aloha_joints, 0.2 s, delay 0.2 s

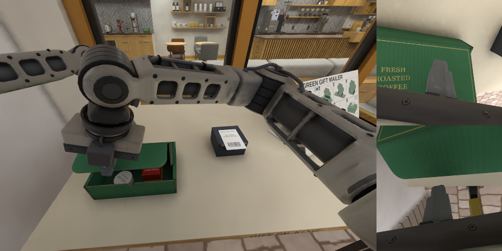R joints 92 13 -77 110 86 -85 110, 352 78 200, 14 32 -94, -18 -92 -34, 0. L joints 103 16 -104 61 123 -78 28, 542 35 176, -8 -33 -94, -21 -92 34, 0. Torso joints 346. Base. Head -18 37. Camera 123 -27 453, 76 -25 -60, -31 -95 0
[1.799, 0.285, -1.814, 1.072, 2.153, -1.353, 0.487, 0.00, 1.597, 0.224, -1.336, 1.925, 1.498, -1.481, 1.912, 0.00, 0.346, 0.000, 0.000, 0.000, -0.314, 0.642]

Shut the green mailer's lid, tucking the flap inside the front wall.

[1.771, 0.351, -1.828, 1.214, 2.113, -1.275, 0.539, 0.00, 1.596, 0.226, -1.335, 1.927, 1.498, -1.480, 1.911, 0.00, 0.346, 0.000, 0.000, 0.000, -0.313, 0.642]
